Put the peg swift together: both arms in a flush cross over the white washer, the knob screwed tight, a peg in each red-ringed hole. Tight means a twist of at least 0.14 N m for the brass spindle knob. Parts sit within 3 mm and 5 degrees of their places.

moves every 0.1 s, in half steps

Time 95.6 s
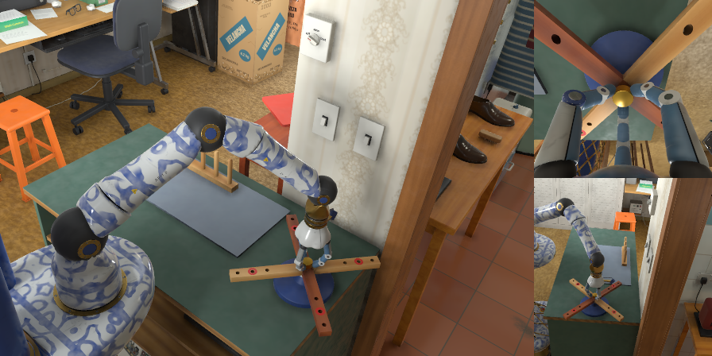C538 R552757487499600500535500406025t500480646i518510646m483511646e484652481

R499498501500538500500m520483486
R500498503500538500500
R500498503499538501500e494510517
R500498503499538501500
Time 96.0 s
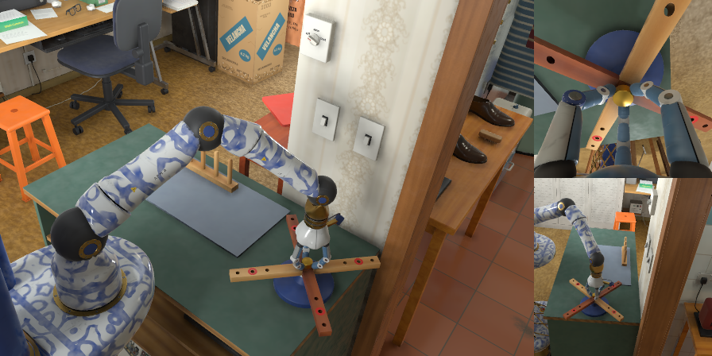C538 R552757487499600500512500401025t500480646i519509646m483511646e483653483

R500498503500538500500
R501498501500536500500i477486487m518481486
R501498501500528500500
R501498501500520500500
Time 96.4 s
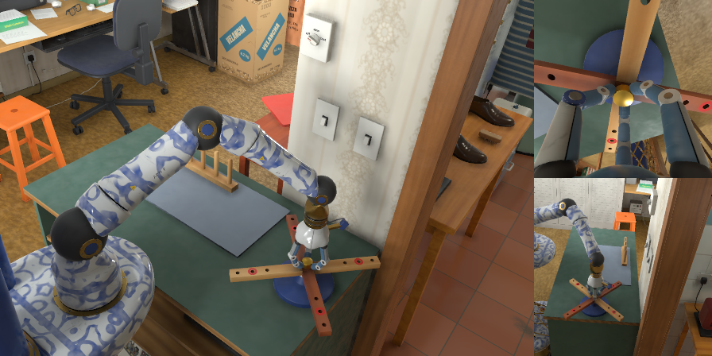C538 R552757487500600500486500401025t500480646i520508646m484512646e482654485

R501498501500514500500i476488486m517479486
R501498501500512500500
R500500500500496500500
Ri476489486m516479486
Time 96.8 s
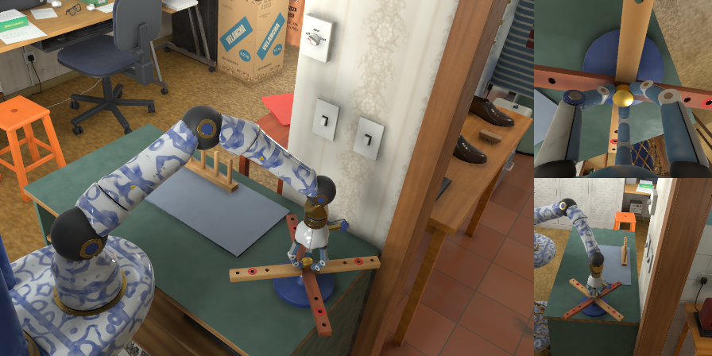C538 R552757487500600500483500401025t500479646i519508646m484511646e481654486

hold
Ri476489487m516479486
hold
Rm517478486
R500498500500506500500
hold
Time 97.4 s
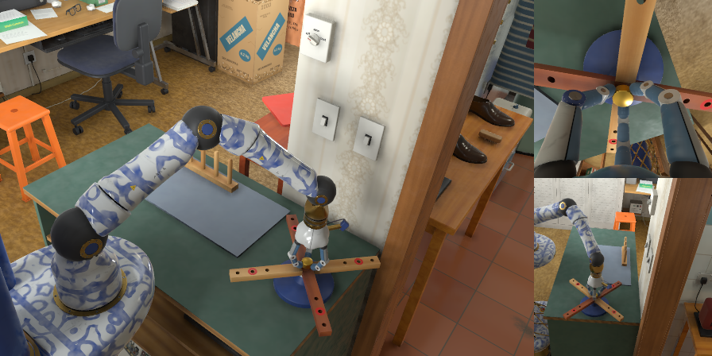C538 R552757487500600500484500401025t500479646i519508646m483511646e482654485

hold
Ri475491487
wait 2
Rt500511496i487495495m510490494
Rt500499500i500499500m501500500
Ri501500500m499500500
Rt500499500i501501500m498500500
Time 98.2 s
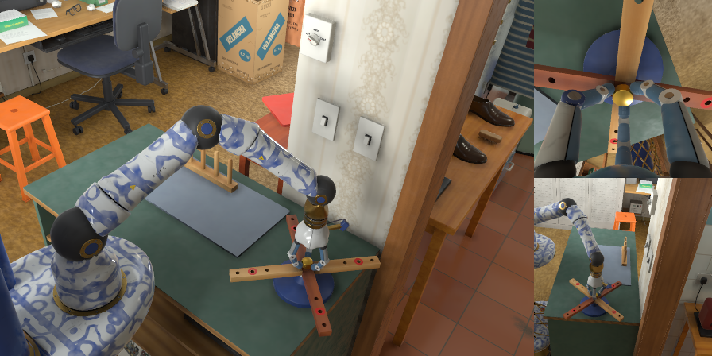C538 R552757487500600500482500402029t500477647i521509647m482513646e481654485

Rt500499499i501501499m498500499
R500500500500502500500t500498499i502501499m498500499
Rt500495500i504504500m495501500
Rt500496500i503504500
